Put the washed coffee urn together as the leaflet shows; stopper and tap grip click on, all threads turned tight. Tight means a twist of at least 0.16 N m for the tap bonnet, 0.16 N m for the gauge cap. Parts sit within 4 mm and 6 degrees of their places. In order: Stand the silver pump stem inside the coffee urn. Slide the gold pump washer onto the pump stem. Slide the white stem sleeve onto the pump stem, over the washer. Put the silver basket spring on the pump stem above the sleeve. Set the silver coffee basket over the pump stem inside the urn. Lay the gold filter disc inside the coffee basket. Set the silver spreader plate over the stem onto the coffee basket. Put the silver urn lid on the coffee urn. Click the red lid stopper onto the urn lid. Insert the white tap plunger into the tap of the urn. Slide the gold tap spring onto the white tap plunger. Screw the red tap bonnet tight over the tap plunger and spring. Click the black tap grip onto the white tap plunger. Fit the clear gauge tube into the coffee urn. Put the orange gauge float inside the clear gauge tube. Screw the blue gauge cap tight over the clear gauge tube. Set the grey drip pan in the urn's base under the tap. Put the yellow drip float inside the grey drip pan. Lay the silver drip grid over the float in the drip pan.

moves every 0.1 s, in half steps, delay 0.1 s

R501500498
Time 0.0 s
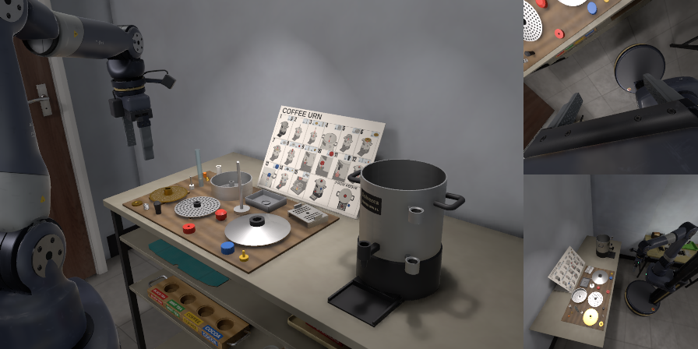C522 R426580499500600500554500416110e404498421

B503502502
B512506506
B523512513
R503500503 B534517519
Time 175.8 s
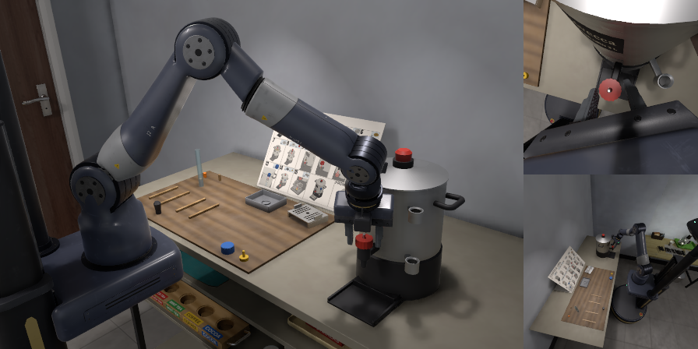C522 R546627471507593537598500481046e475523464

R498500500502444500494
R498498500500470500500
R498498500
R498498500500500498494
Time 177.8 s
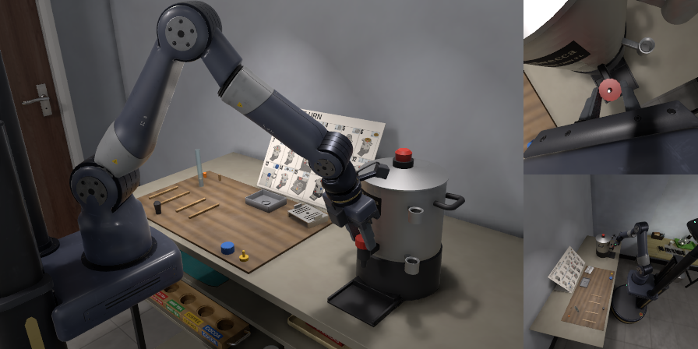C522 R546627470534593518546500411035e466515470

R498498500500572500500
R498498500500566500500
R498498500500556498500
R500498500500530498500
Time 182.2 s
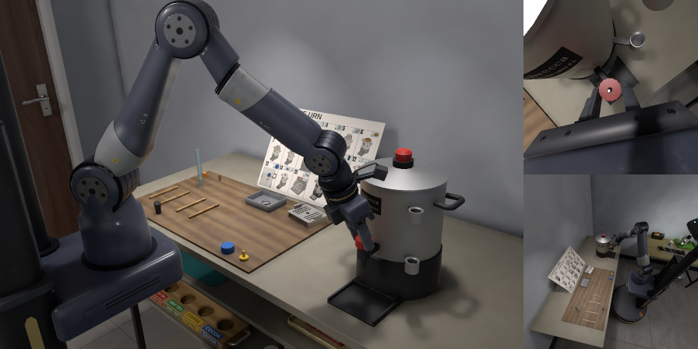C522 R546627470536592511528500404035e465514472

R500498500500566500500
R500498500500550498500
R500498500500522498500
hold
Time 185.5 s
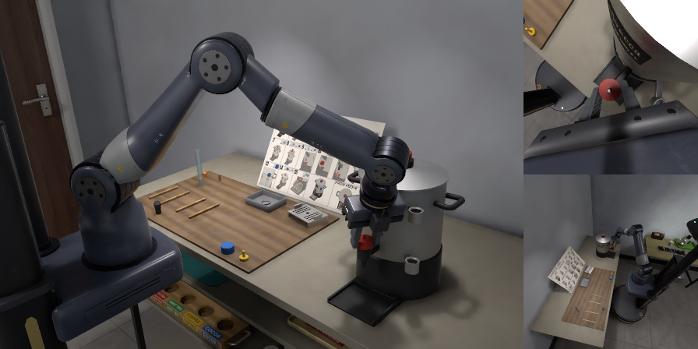C522 R546627470492592537598500521035e480529464

R498498500500538500500
R498498500500558500500
R498498500500568498500
R500498500500574498500
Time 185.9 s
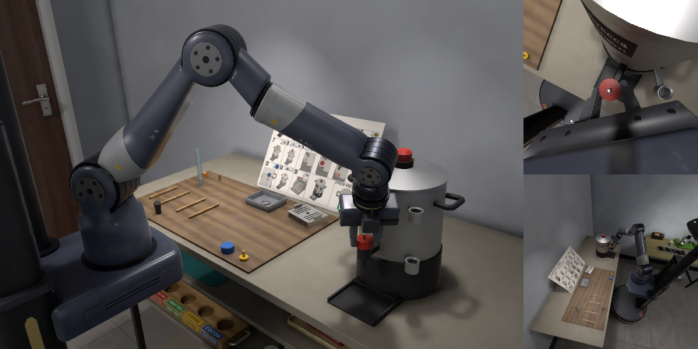C522 R546627470504592538599500489035e477525464

R500498500500580500500
R500498500500582500500
R498498500500582500500
R498498500500582500500
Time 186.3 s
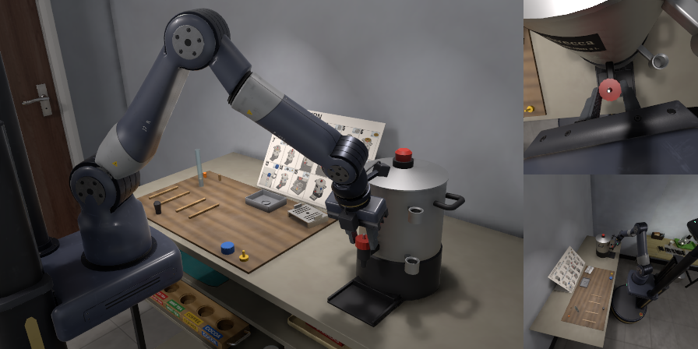C522 R546627470527592527570500429035e468517467

R498498500500584500500
R498498500500580500500
R498498500500574500500
R498498500500570500500
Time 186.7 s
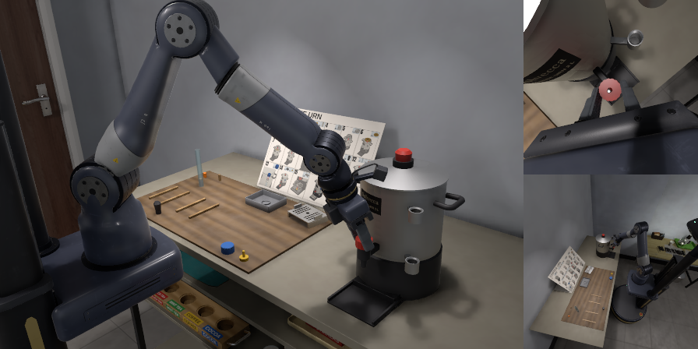C522 R546627470537593507517500401035e464513473

R500498500500564500500
R500498500500554500500
R500498500500528498500
R500498500500508500500
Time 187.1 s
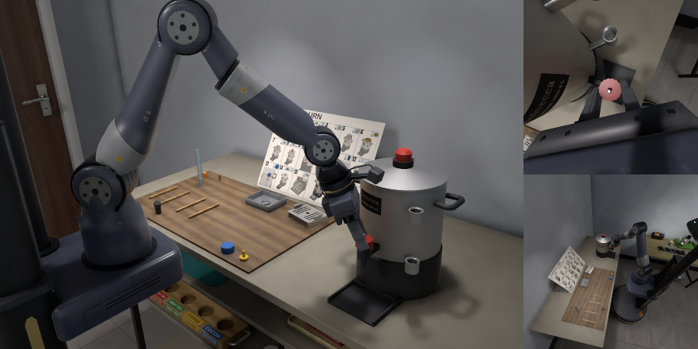C522 R546627470538592493480500402035e464513477

hold
hold
R500498500500500500511
hold
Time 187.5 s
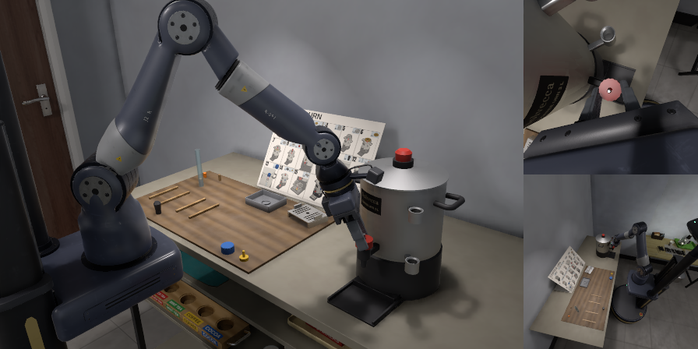C522 R546627470537593492479500402035e464513477

hold
hold
R498500499498490500500
R498500499498466500500
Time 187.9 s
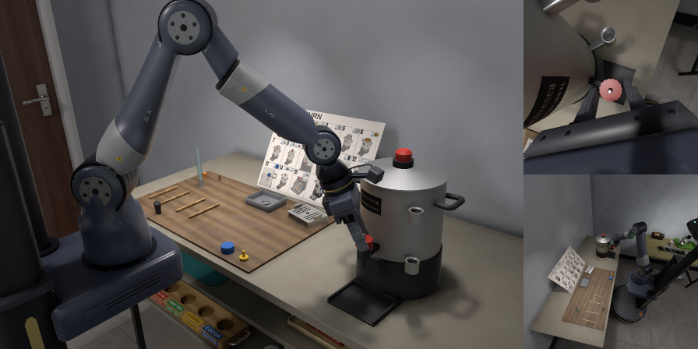C522 R546627470537592493480500402046e464513477

R498500500500444500500
R498498500502432500500
R498498500500428500500
R498500500500424500500
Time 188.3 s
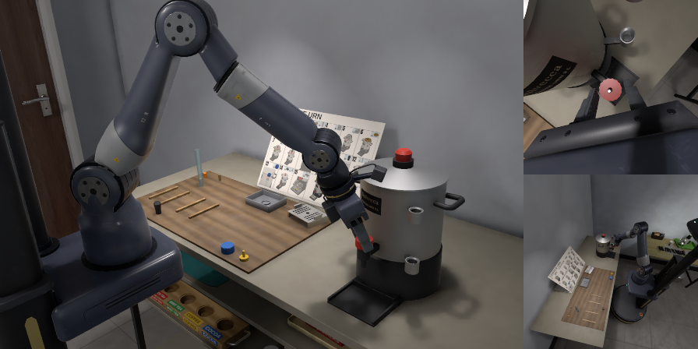C522 R546627470537592509522500402046e464513473

R500500500500418500500
R500500500500414500500
R498498500500414500500
R498498500500416500500
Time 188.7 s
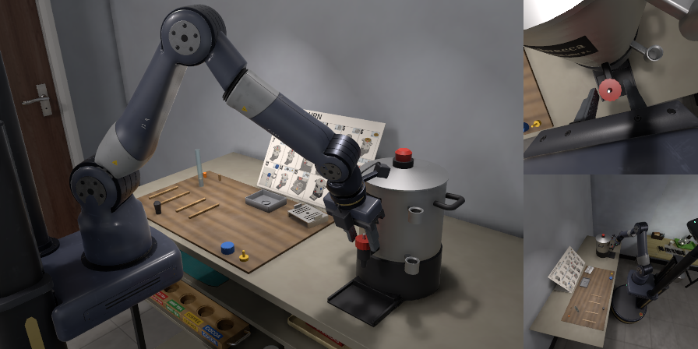C522 R546627471525592528574500433046e468517467

R498500500500418500500
R498500500500422500500
R498500500500424500500
R498500500500432500500
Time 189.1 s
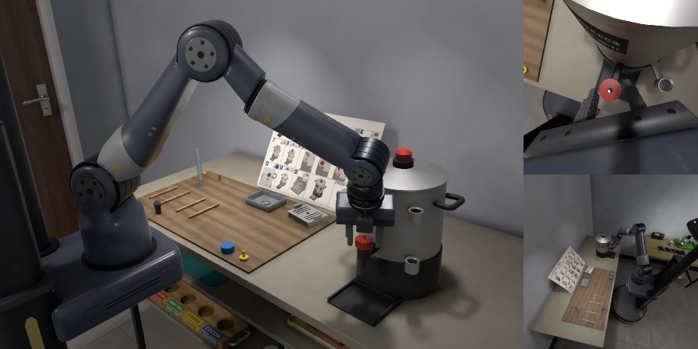C522 R546627471504592538599500488046e475523464

R498500500500444500494
R500498500500468500500
R498498500
R498498500500500500494
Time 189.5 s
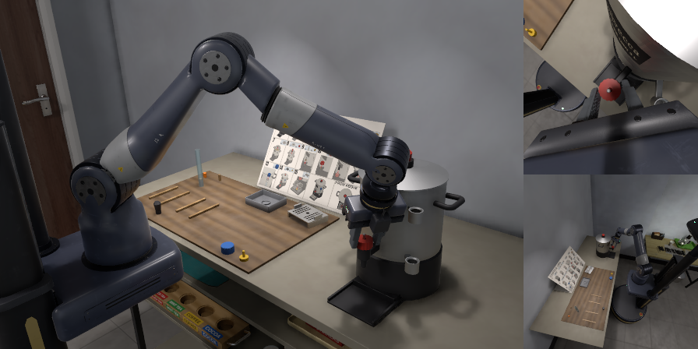C522 R546627470492592537598500521040e480529464

hold
R498500500500500498494
hold
hold
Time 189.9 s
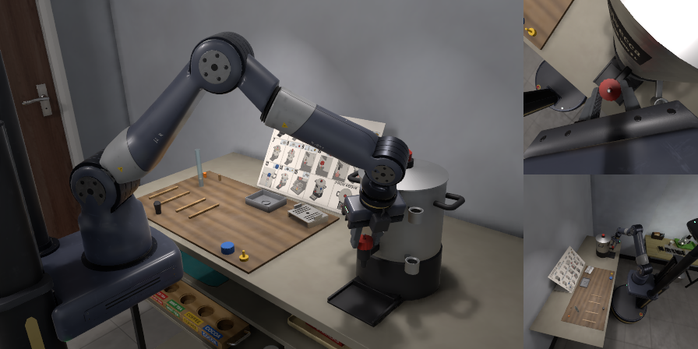C522 R546627471492592537598500521035e480529464

R498500500500508500500
R498500500500532500500
R500500500500556500500
R500500500500570500500
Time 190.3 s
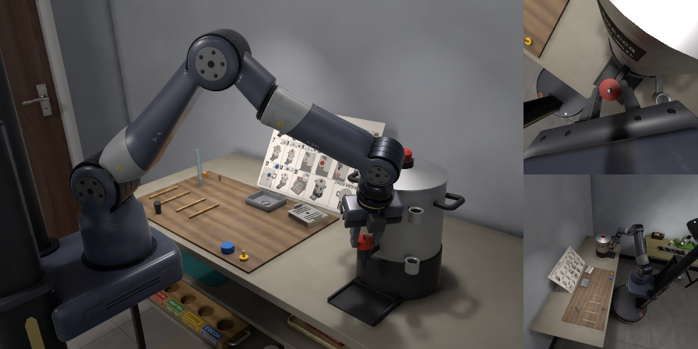C522 R546627471498592538600500505035e479527464

R500500500500574498500
R498500500500578500500
R498500500500580500500
R498500500498580500500
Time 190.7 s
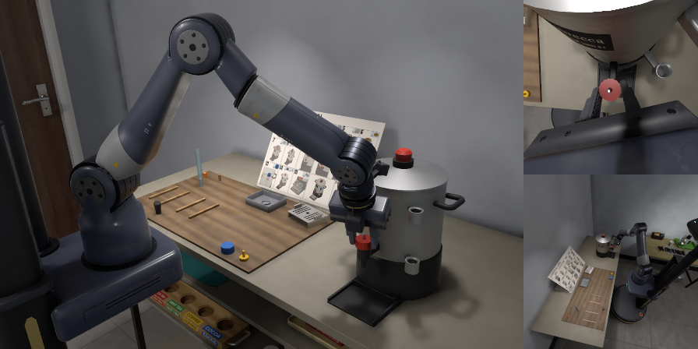C522 R546627471522592532582500443035e470519466

R498500500498582500500
R498500500500582500500
R498500500500578498500
R498500500500574498500
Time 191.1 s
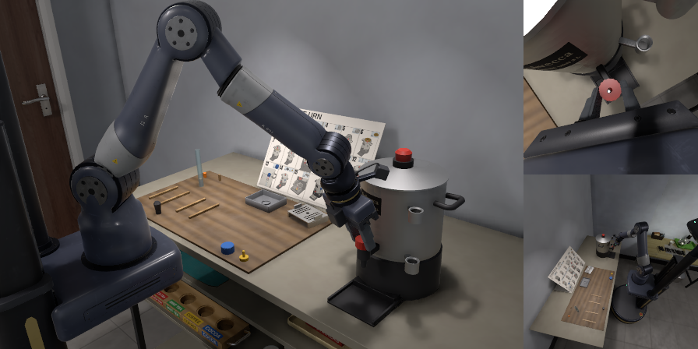C522 R546627470535592516541500409035e466515469

R498500500500570500500
R500500500500566500500
R500500500500558500500
R500498500500536500500
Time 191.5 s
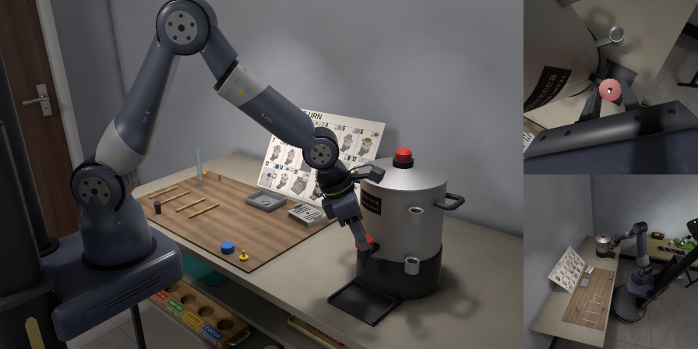C522 R546627470538592496490500401035e464513475

R500498500500512500500
hold
hold
R500498500500500500511
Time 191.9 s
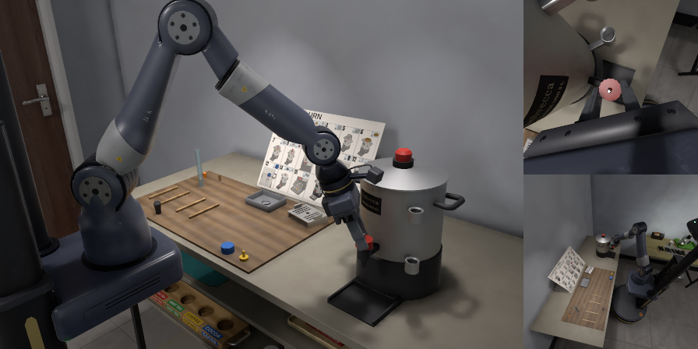C522 R546627470537592492479500402035e464513477

hold
hold
R498500499
R498500499500496500500
R498500500500474500500
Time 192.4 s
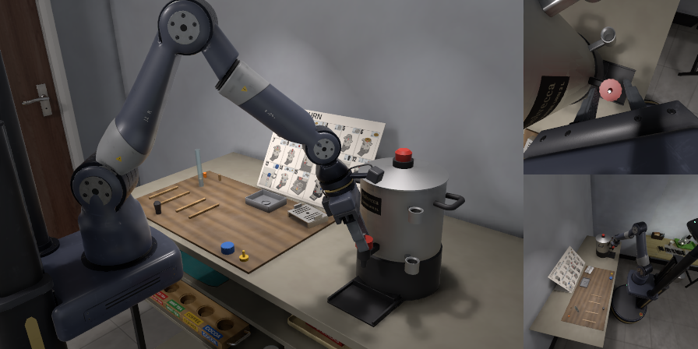C522 R546627470537592492480500402046e464513476

R498500500500450500500
R498498499500436500500
R498498500500432500500
R500500500500424500500
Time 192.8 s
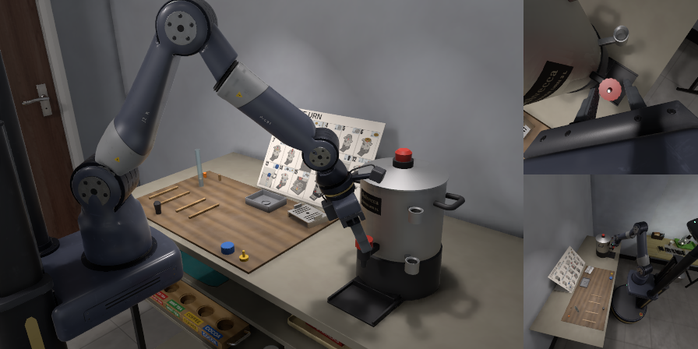C522 R546627470538592507517500401046e464514472

R500500500500420500500
R500500500500418500500
R499498502500414500500
R498500500500416500500
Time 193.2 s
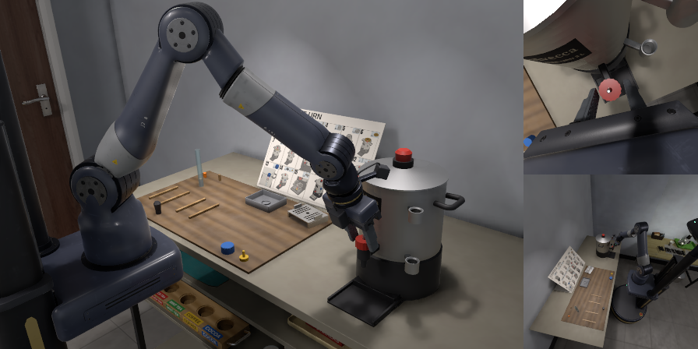C522 R546627470527592527570500428046e469518466

R498500500500418500500
R498500500500420500500
R498500500500424500500
R498500500500430500500
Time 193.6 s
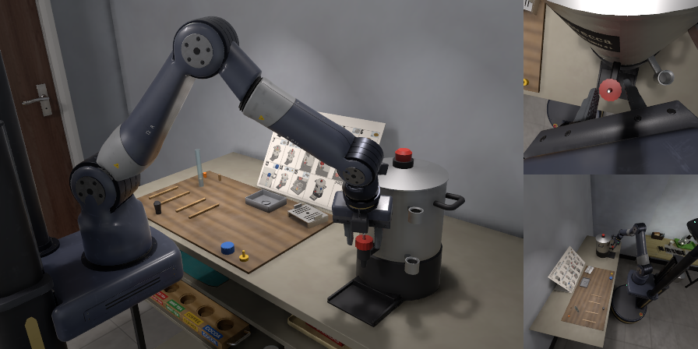C522 R546627471507592538598500482046e476525464

R498498500500436500494
R498498500500456500500
hold
R498498500500498498494
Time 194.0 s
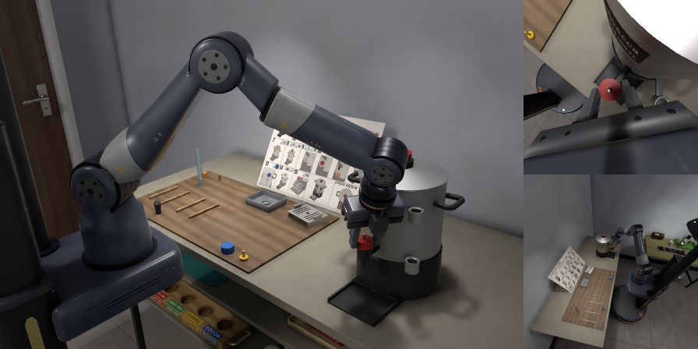C522 R546627470492592537598501520040e480529464

hold
R498500500500500500494
hold
hold
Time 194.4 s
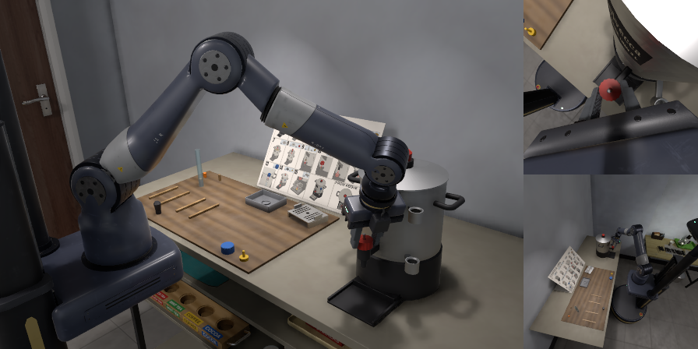C522 R546627471492592537598500521035e480529464

R498498500500502500500
R498500500500522500500
R500500500500548500500
R500500500500564500500
R500500500500574500500
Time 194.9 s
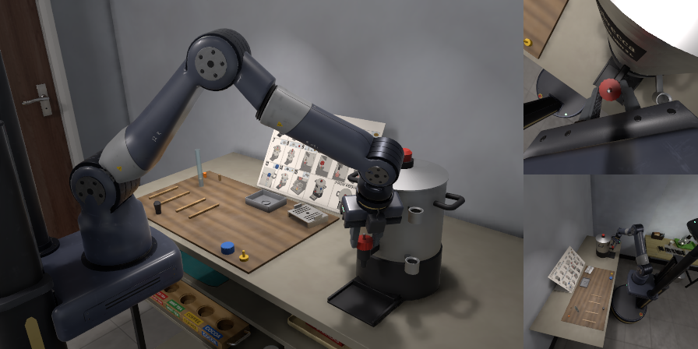C522 R546627471501592538600500497035e476525464

R500500500500578500500
R498500500500578500500
R498500500500580500500
R498500500498584500500
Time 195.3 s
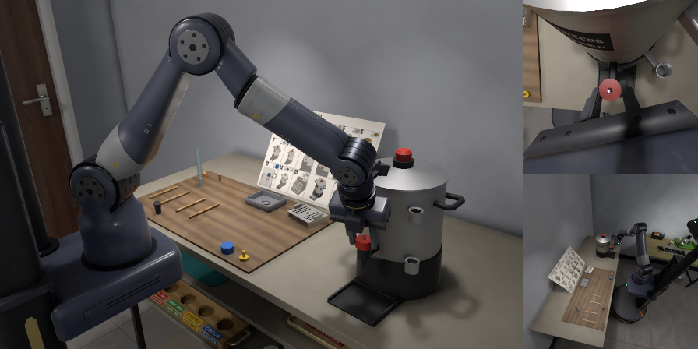C522 R546627471519592533586500449035e471520465

R498500500498584500500
R498500500500582498500
R500500500500576498500
R500498500498572500500
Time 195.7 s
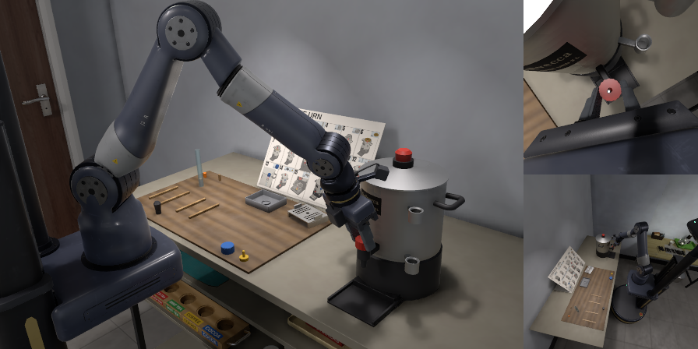C522 R546627470535592515539500408035e465514470

R500498500500566500500
R500498500500564500500
R500498500500546500500
hold
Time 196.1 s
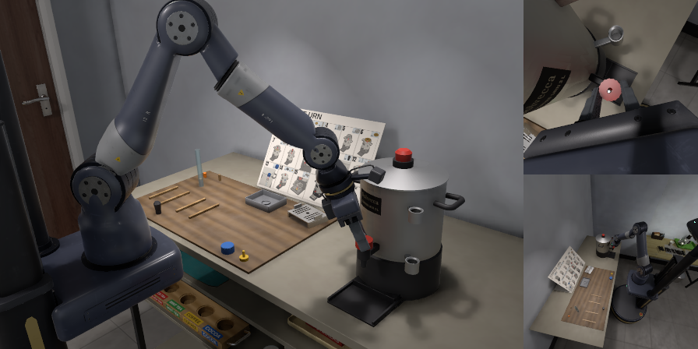C522 R546628470538593496488500401035e464513476

R500498500498504500500
hold
hold
R500498500500500500511
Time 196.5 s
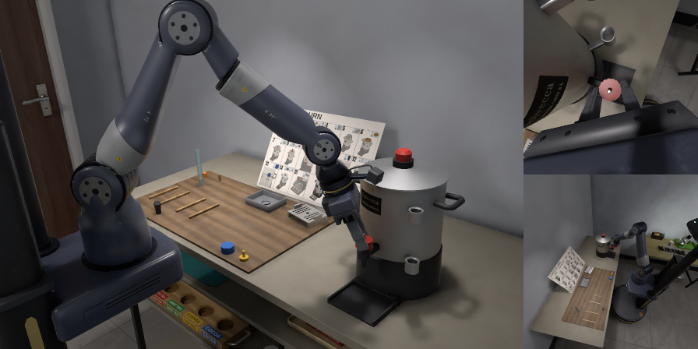C522 R546628470537593492479500402035e465513477

hold
hold
hold
hold
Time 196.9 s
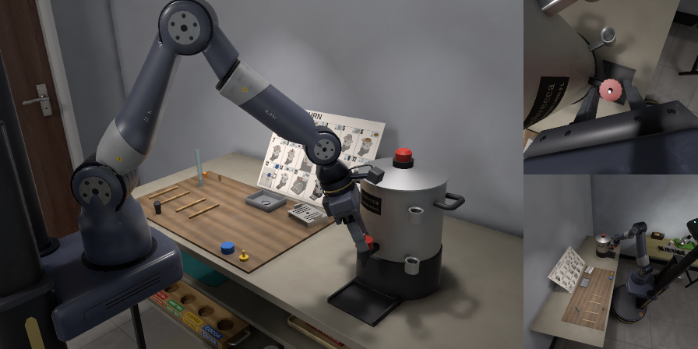C522 R546627470537593492479500402046e465513477

R498500499500482500500
R498500499500456500500
R498500499500440500500
R498498500500434500500
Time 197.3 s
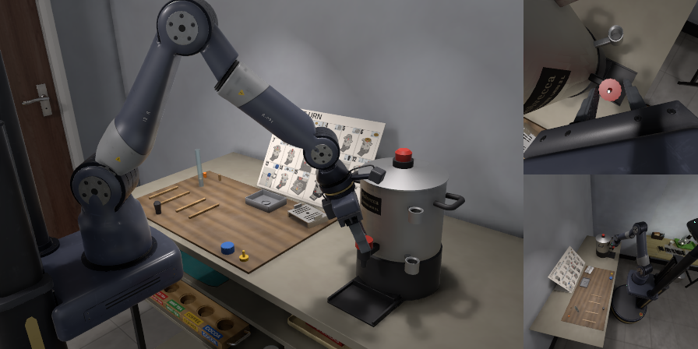C522 R546628470538593503506500400046e464513474

R500498500500428500500
R500500500500424500500
R498500500500420500500
R499498502500416498500
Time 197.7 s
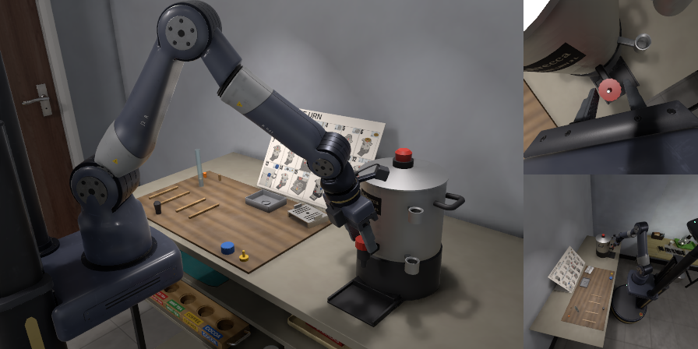C522 R546627470530593523559501419046e467516468

R498500500500416498500
R500500500500418500500
R500500500500420500500
R498500500500422500500
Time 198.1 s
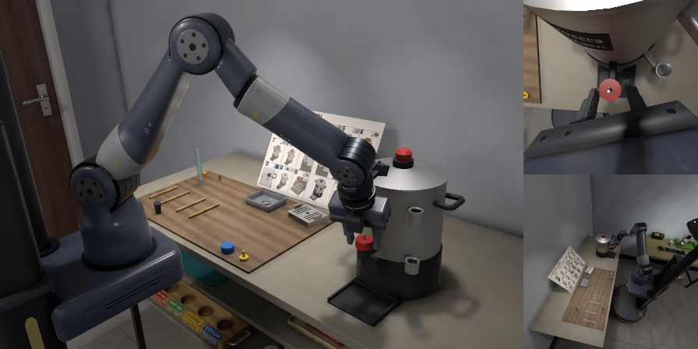C522 R546627471515592535592500461046e472520465

R498500500500426500500
R498498500500432500500
R498498500500448500494
R498500500500474500500
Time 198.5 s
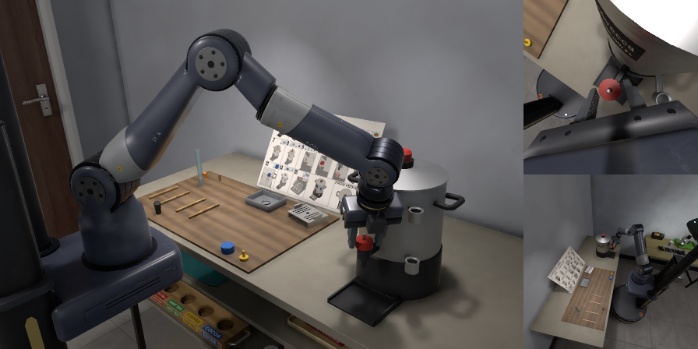C522 R546627470495592538599500514044e479527463

R498500500500492500494
hold
R498498500500502500494
hold
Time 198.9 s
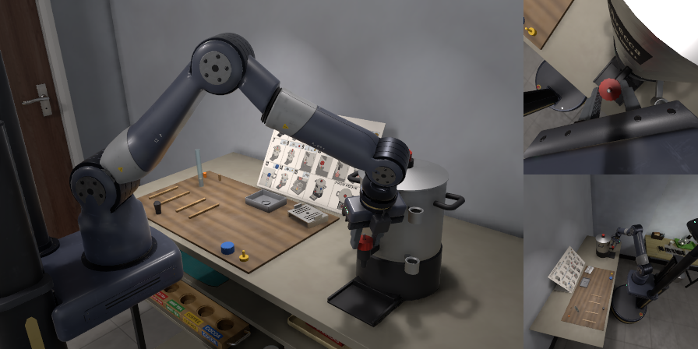C522 R546627470492592537598500521035e480529464

R498498500500512500500
R498498500500538500500
R498498500500560500500
R500498500498570500500
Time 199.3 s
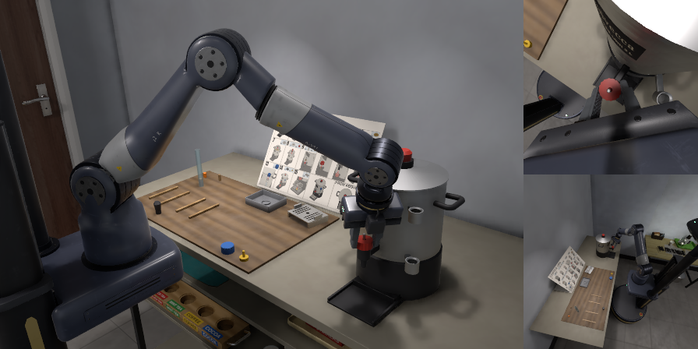C522 R546627470499592538600500502035e478527463

R500498500498574500500
R500498500500578500500
R500498500500582500500
R500498500500584500500
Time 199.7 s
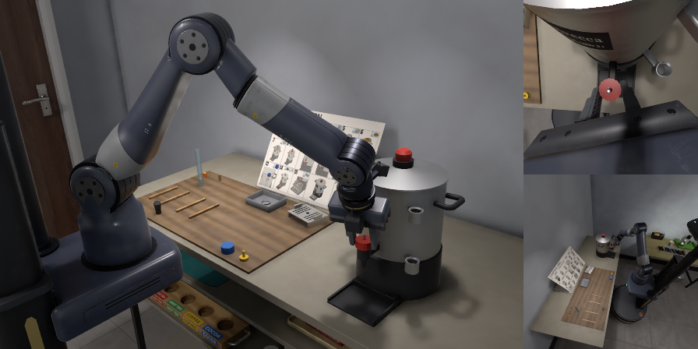C522 R546628470520592533585500447035e472520465

R500498500500582500500
R500498500500584500500
R500498500500580500500
R500498500500572500500
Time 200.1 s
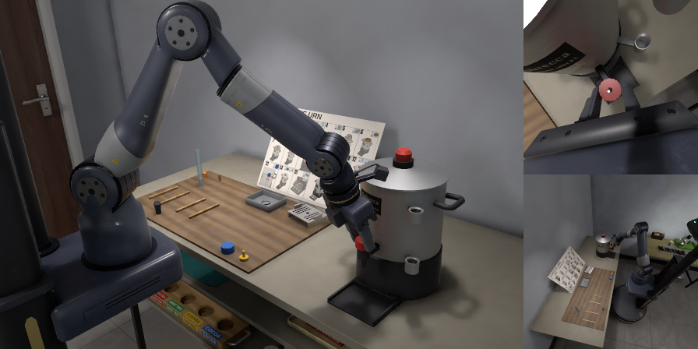C522 R546628470536593512531500405035e465514471

R500498500500570498500
R500498500500564498500
R500498500500554500500
R500498500500532500500
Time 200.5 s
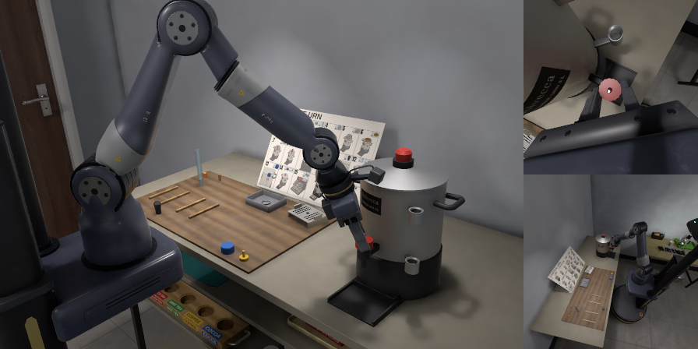C522 R546628470538592496488500401035e464513475

hold
hold
R500498500500500500511
hold
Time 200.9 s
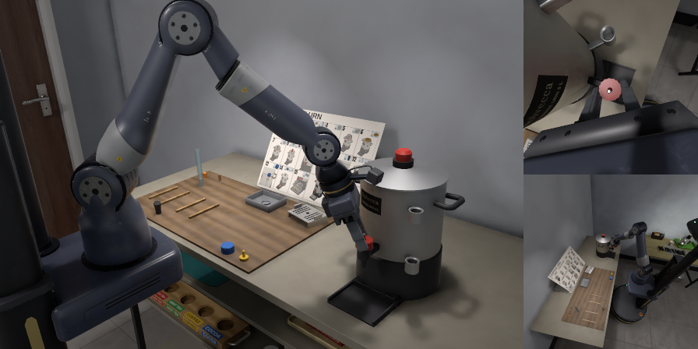C522 R546628470537593492479500402035e465513477

hold
hold
hold
R498500499500480500500
R498500499500454500500
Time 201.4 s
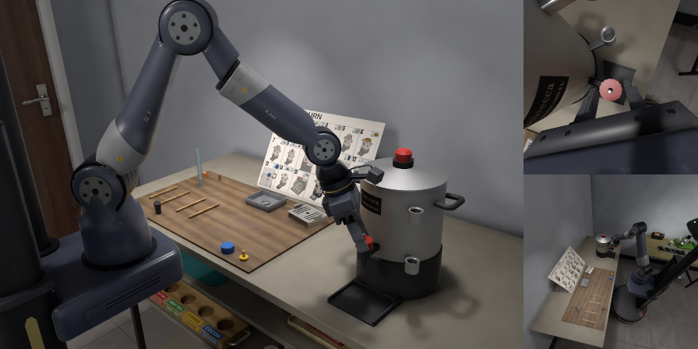C522 R546628470537592492479500402046e465513477

R498498499500440500500
R498498500500434500500
R500500500500430500500
R500500500500424500500
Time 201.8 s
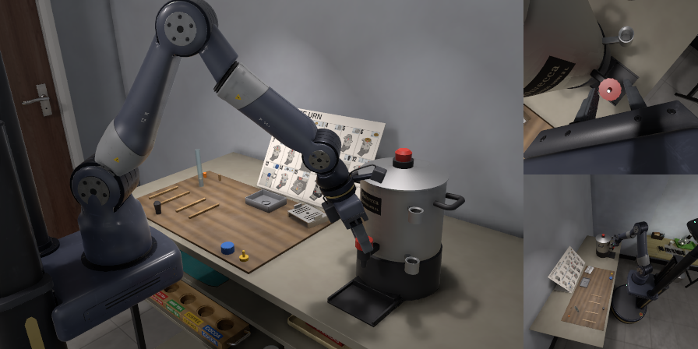C522 R546628470537592508520500402046e465514472

R500500500500418500500
R499498502500414500500
R499500502500416500500
R498500500500416500500
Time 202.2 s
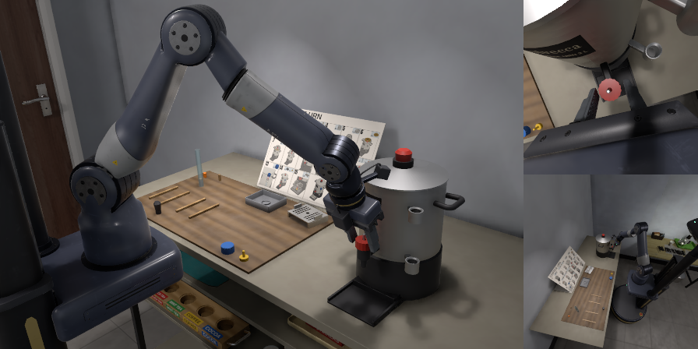C522 R546628471526592528571501430046e469517467

R498500500500420500500
R498498500500420498500
R500498498500426498500
R498500499500432500500
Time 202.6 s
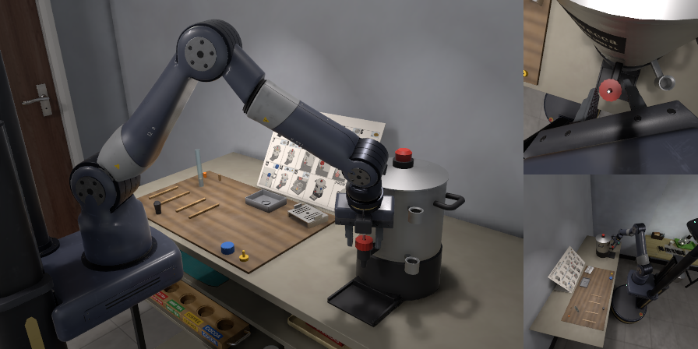C522 R546628471506592538599500484046e475524464

R498500500500450502494
R498498500500476500500
R498498500500496500494
R498500500500500500494
